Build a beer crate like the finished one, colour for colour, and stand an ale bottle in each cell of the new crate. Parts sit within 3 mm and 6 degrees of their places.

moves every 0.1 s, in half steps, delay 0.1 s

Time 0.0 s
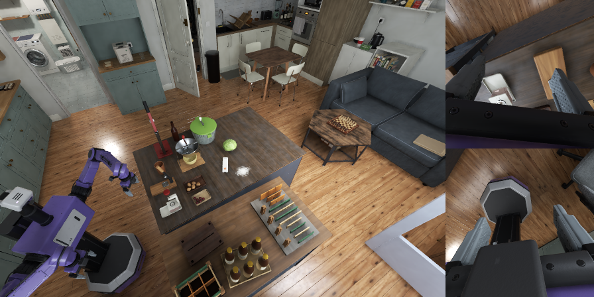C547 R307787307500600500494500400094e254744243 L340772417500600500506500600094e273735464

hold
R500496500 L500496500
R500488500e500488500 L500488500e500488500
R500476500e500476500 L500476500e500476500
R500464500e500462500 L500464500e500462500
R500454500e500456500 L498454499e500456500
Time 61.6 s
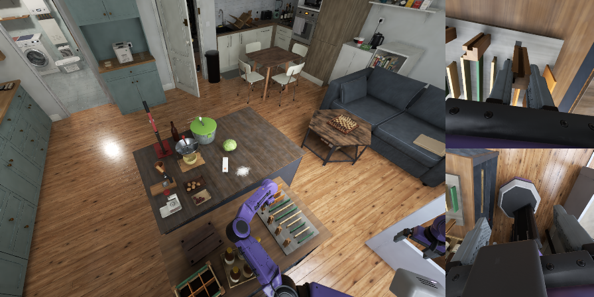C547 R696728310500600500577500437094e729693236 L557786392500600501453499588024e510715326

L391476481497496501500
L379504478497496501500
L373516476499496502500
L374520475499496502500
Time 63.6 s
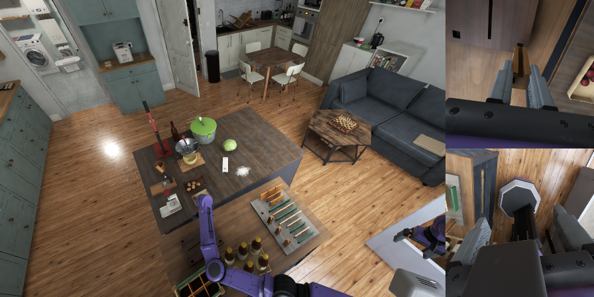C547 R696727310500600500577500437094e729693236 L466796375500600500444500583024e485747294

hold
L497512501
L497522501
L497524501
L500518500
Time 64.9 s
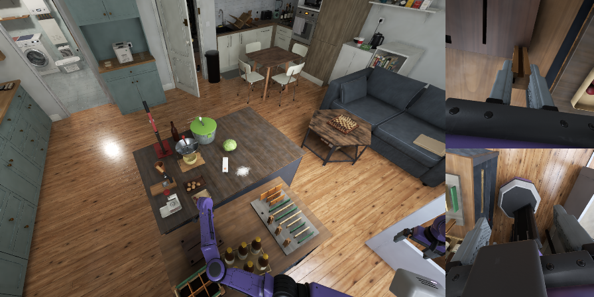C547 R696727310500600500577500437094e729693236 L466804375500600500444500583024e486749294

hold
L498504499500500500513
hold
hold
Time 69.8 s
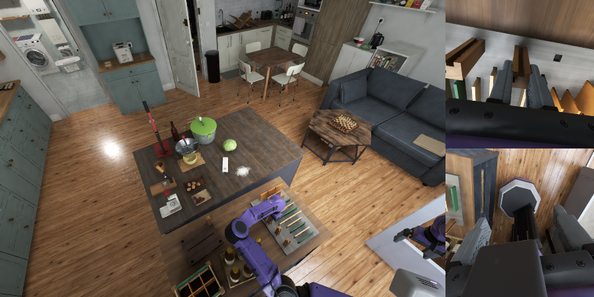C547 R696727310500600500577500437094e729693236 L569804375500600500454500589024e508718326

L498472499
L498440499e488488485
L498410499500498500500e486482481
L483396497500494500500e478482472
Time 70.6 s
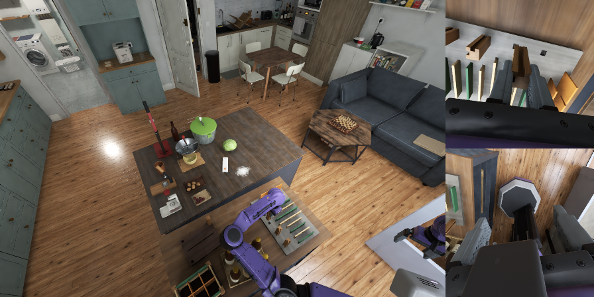C547 R696728310500600500577500437094e729693236 L562781374500600501447499585024e500716317

L380510476498460499500
L380512476500460500500
L380512476499460502500
L381512475498460503500
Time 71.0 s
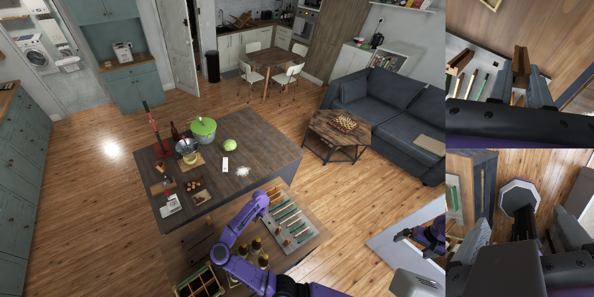C547 R695727310500600500577500437094e729693236 L540781370501600500427501569024e488733304

L378514475498460503500
L378514475499458502500
L377512477499458502500
L378512475499460502500
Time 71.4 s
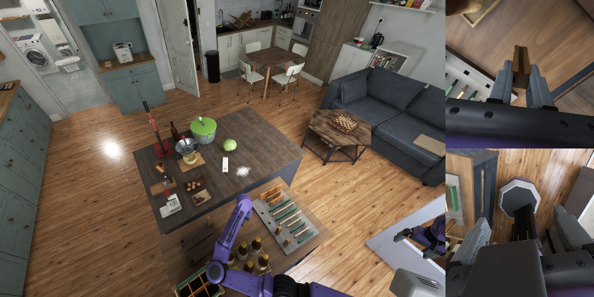C547 R696728310500600500577500437094e729693236 L518783365501600500412501548024e486752291

L377512474498460503500
L377512474499460502500e496512457
L377510477499458502500
L377510477499458502500
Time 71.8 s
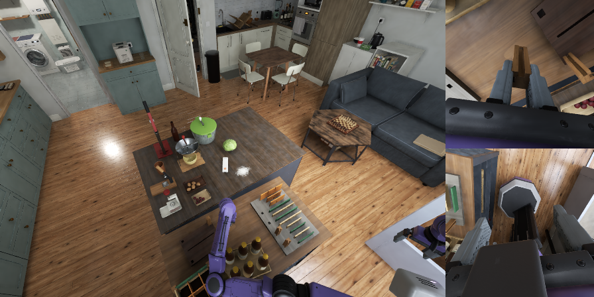C547 R696727310500600500577500437094e729693236 L495785361501600500403501524024e485758282

L377510477499460502500e497498475
L378512475501460503500
L378510475501460503500
L378510475499460502500
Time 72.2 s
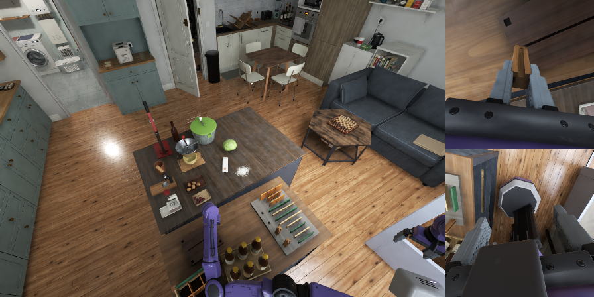C547 R696727310500600500577500437094e729693236 L473787356501600500400501498024e485758278

L377510477499460502500e501498513
L377510477501460503500e502500523
L378510475501458503500e501492529
L380512476501460503500e499480535
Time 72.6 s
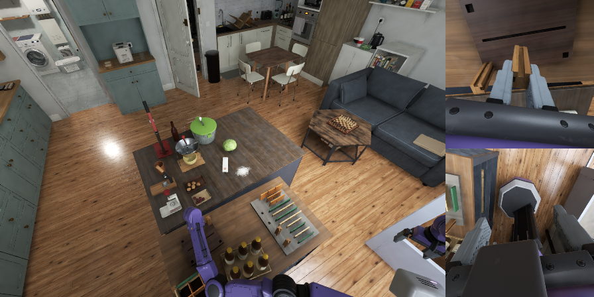C547 R696727310500600500577500437094e729693235 L450789352501600500404501473024e485758280

L384514478501462503500e497466543
L401518480501468503500e496464544
L427522485501476503500e499472535
L456524491501484503500
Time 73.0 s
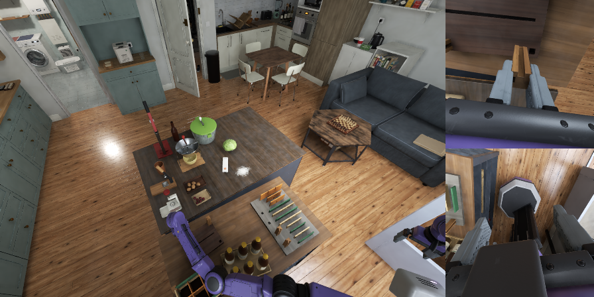C547 R695728310500600500577500437094e729693236 L429792348501600500413501450024e485752287

L477520495
L491512499
hold
hold
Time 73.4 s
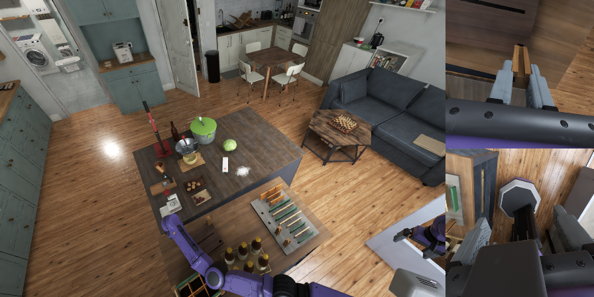C547 R696727310500600500577500437094e729693236 L423796347500600500417500444024e485750290

hold
L500510500
L499518502499498502500
L499522502
L499516502
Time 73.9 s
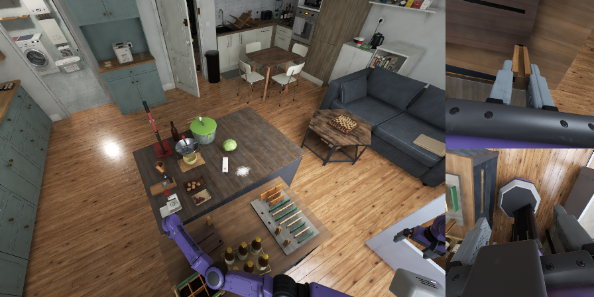C547 R696727310500600500577500437094e729693236 L423798347500600500417500444024e485750290

L500516500
L501518498
L501522498
L500520500
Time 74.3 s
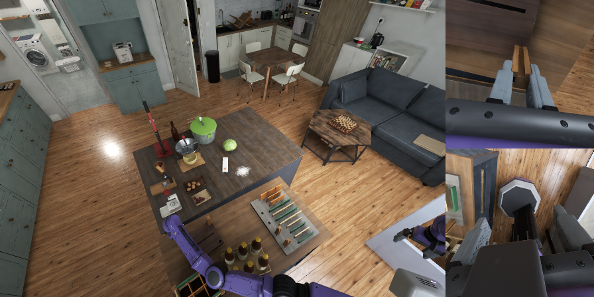C547 R696727310500600500577500437094e729693236 L423801347499600500417499444024e485751290

L500514500
hold
hold
hold
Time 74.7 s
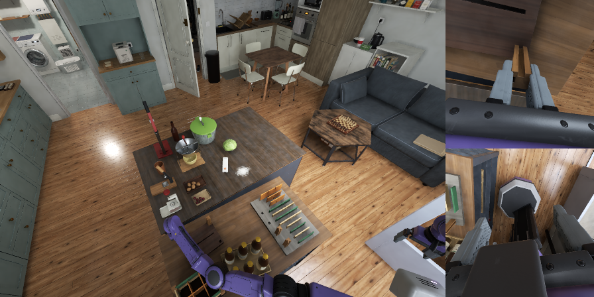C547 R696727310500600500577500437094e729693236 L423804347499600500417499444024e485751290

hold
L500504500500500500513
hold
hold
hold
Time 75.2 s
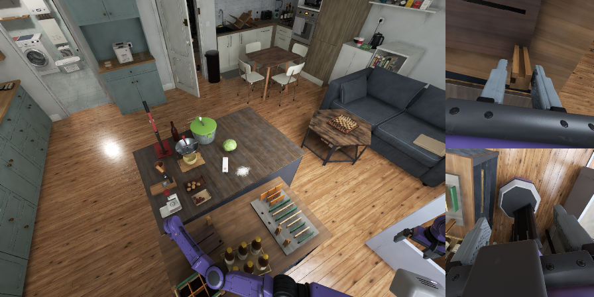C547 R696728310500600500577500437094e729693236 L423804347499600500417499444037e485752290

L500488500
L500466500
L503436499
L506406499500502500500
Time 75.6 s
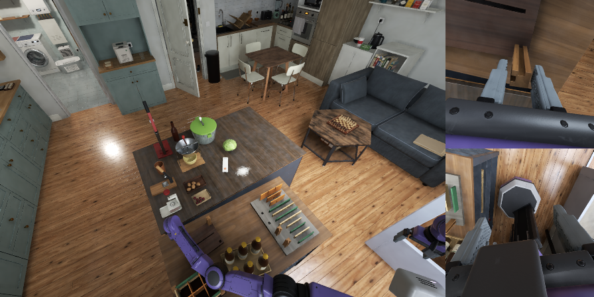C547 R696727310500600500577500437094e729693236 L423802347499600500417499444037e485751290

L525396502500508500500e497492498
L554404504500518500500
L585434504500526500506
L607468506498534499500e496524443
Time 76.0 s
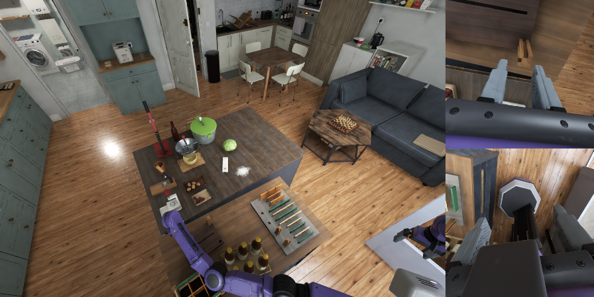C547 R696727310500600500577500437094e729693236 L428784347499600501415500448037e484750288

L622496506498538499500e492512434
L628508508497540498500
L631510507499540497500
L632510508499540497500
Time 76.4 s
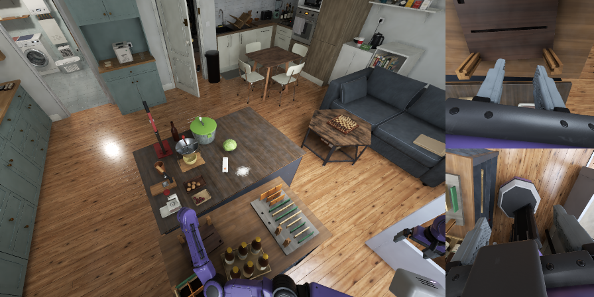C547 R696727310500600500577500437094e729693236 L448781349498600500405498469043e483754277

L632512508499540497500
L629510509498540496500e501506487
L629510509498540496500e502506497
L629510509499540497500e501502506
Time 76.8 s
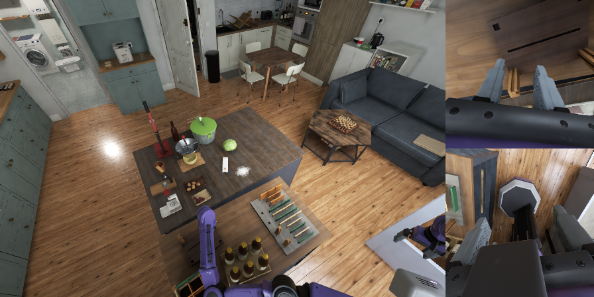C547 R696727310500600500577500437094e729693236 L472782350498600501400498494043e484755271

L629512509499540497500e500496512
L631512507499540497500e500498519
L631510507499540497500
L631508507499540497500
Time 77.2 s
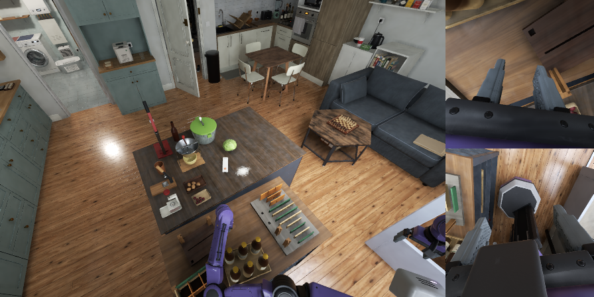C547 R696727310500600500577500437094e729693236 L496784352498600501402498519043e484755273

L629508509499540497500
L629510509498540499500
L629510509498540499500
L631510507499540497500
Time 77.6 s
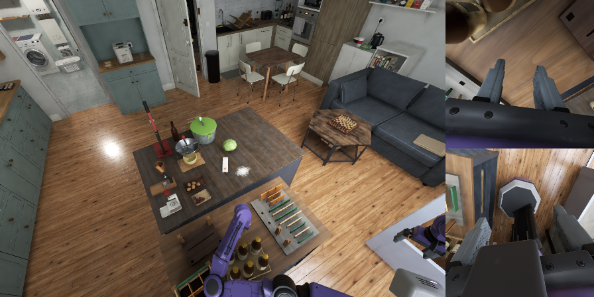C547 R696727310500600500577500437094e729693236 L520785354499600500410499544043e483751281

L631510507499540497500
L631510507499540497500
L629508509499540497500
L629508509499540497500
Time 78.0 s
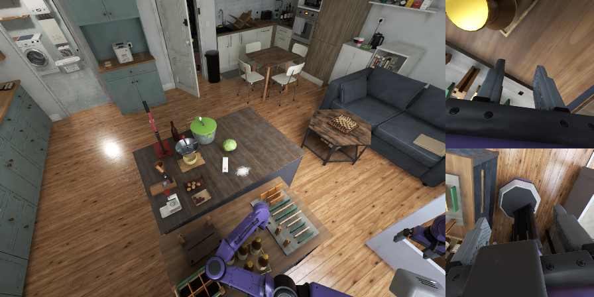C547 R696727310500600500577500437094e729693236 L544787355499600500424499565043e485740297

L628510508499540497500e563408599
L626514506501540498500e575414595
L607522506501534498500e576432579
L579532505499524497500e561462557
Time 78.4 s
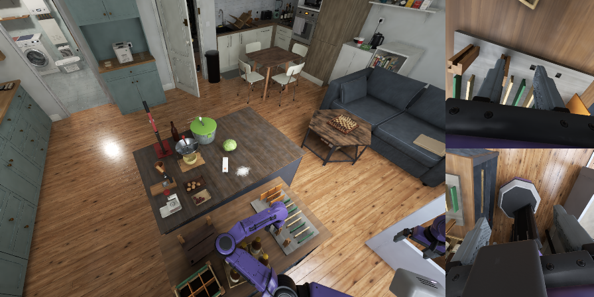C547 R696727310500600500577500437094e729693236 L567789357499600500443499582043e496723315

L546530503499514497500e534490533
L519518500e515498514
hold
hold
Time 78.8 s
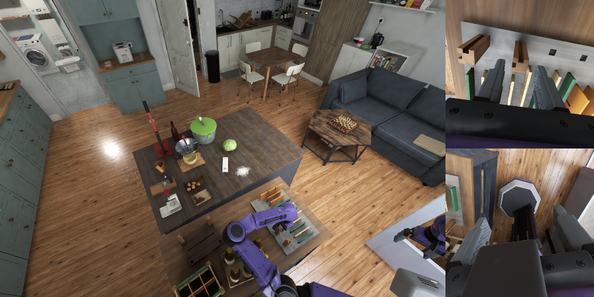C547 R696728310500600500577500437094e729693236 L579794357499600499453500588043e505719323

hold
hold
L501518503
L499538502501498498500
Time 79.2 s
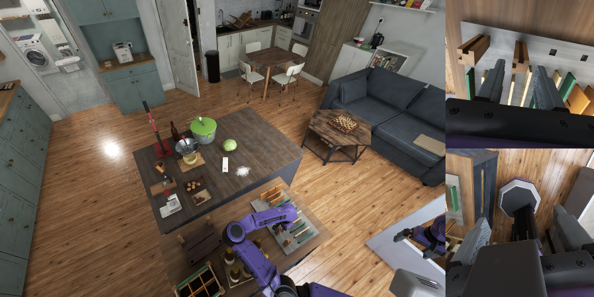C547 R696727310500600500577500437094e729693236 L578794357500600500453500588043e505719323

L499550502
L500544500
L500530500
L500516500500498500460
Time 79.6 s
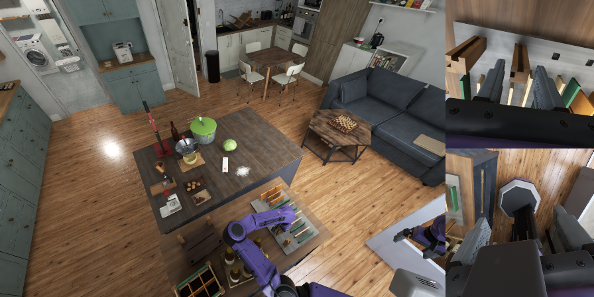C547 R695727310500600500577500437094e729693236 L578802358500600500452500588043e506720325

L500506500502500501460
L501500498500500500472
L500500500500500500500
L500498500
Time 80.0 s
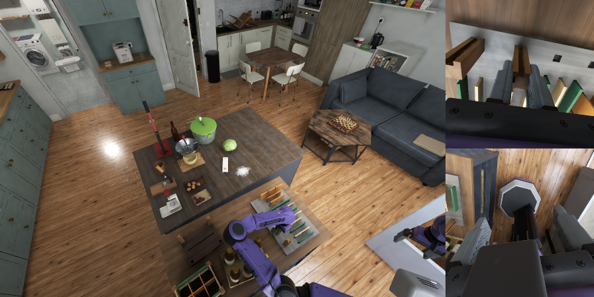C547 R696727310500600500577500437094e729693236 L578804357500600500452500588024e506721325

L500480500
L500458500
L498424499e485488483
L489402498500504500500
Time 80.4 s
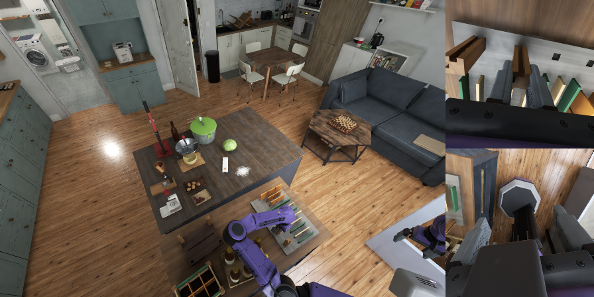C547 R696728310500600500577500437094e729693236 L578800358500600500452500588024e506720324

L463404495500518500500
L432424492500532500500
L408458489499542502500
L394482488499546502500
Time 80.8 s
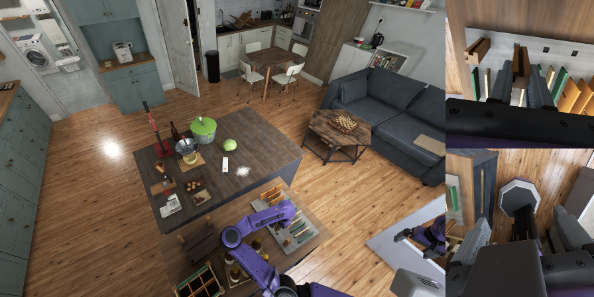C547 R696728310500600500577500437094e729693236 L573784357501600501461500592024e498720317

L392502488499548502500
L392510488499550502500
L393516486501550503500
L393516486501550503500
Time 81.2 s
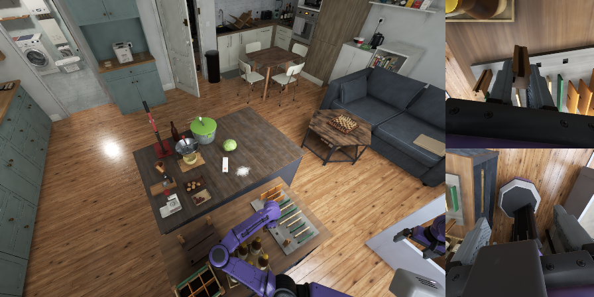C547 R695727310500600500577500437094e729693236 L553782355501600500490500600024e487735302

L390516487501550503500
L390516487499550502500
L390516487499550502500
L392516488499548502500
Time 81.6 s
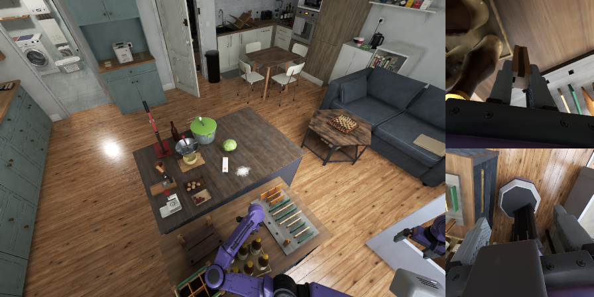C547 R696727310500600500577500437094e729693236 L533785352501600501522499597024e484752287

L393516486501548503500
L393516486501550503500e505526447
L390516487501550503500e500508451
L390516487499550502500e501502458
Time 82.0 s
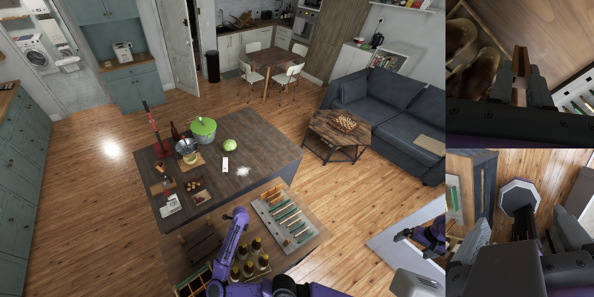C547 R696728310500600500577500437094e729693236 L513788350501600501552499586024e486761275

L392520488499548502500e504510464
L399524488499546502500e507512471
L419528489501536503500e506512475
L442526491501526503500
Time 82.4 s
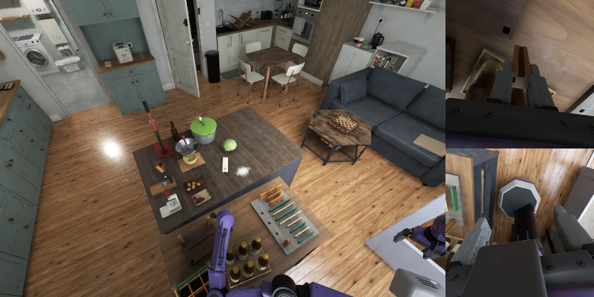C547 R696727310500600500577500437094e729693236 L493791348501600500575499566024e486763268

L467522496501514503500
L484514499
L496508500500502500500
hold
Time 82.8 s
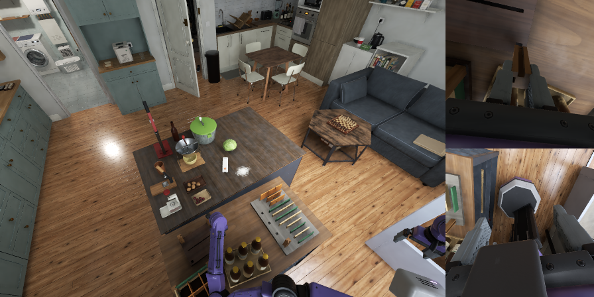C547 R696727310500600500577500437094e729693236 L485795347500600500583500556024e487765267

hold
hold
L500510500
L501520498
L501522498
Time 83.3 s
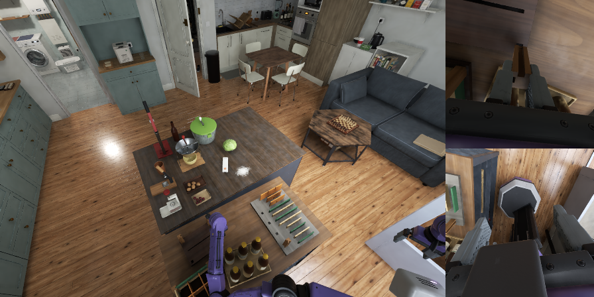C547 R696727310500600500577500437094e729693236 L485796347500600500583500556024e488766266

L500518500
L500516500
L498520499
L500520500
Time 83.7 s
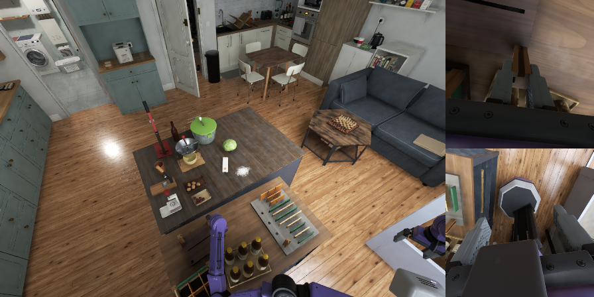C547 R696727310500600500577500437094e729693236 L485800347500600500583500556024e489768266

L500520500
L500514500
hold
hold
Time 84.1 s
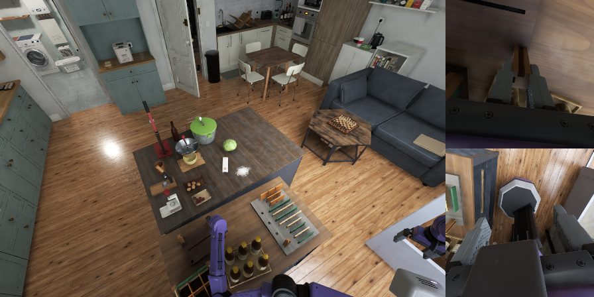C547 R696727310500600500577500437094e729693236 L485804347500600500583500556024e490770266

hold
L500504500500500500513
hold
hold
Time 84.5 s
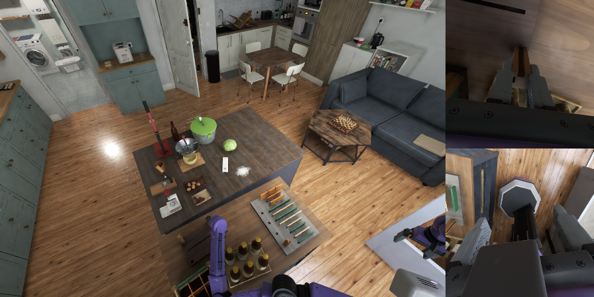C547 R696728310500600500577500437094e729693236 L485804347500600500583500556031e490770266

hold
L500496500
L501478498
L500456500
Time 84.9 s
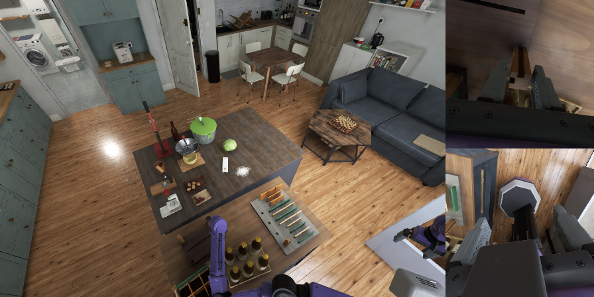C547 R696727310500600500577500437094e729693236 L485804347500600500583500556037e490770265

L500422500
L503398499
L513384499
L527386498498502499506
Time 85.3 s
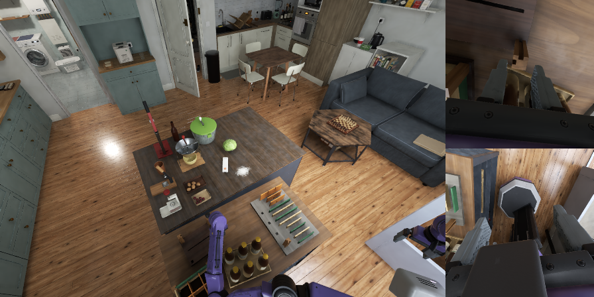C547 R695727310500600500577500437094e729693236 L485789346500600501583500556037e486762266

L559404497
L586426495
L609454493500504500500
L619474492
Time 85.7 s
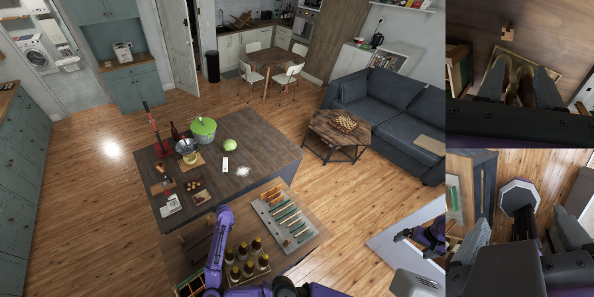C547 R695727310500600500577500437094e729693236 L497772346500600500584500555043e482748269

L624488491498504499500
L627494490498504499500
L626496492
L626496492
